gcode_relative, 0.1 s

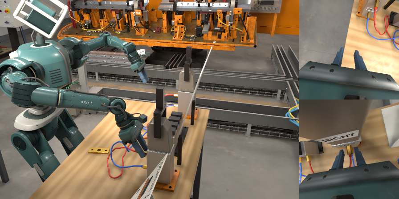R 637 -279 118, 48 1 -88, 1 -100 -1, 32. L 438 351 155, 45 1 -89, 0 -100 -1, 32. Base. Camera 922 -1084 739, -28 86 -43, 95 30 -2

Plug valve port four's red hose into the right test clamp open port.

T1 G91 G1 X-0.6 Y-0.2 Z0.3 A-0.1 B0.0 C-0.1 S31.7
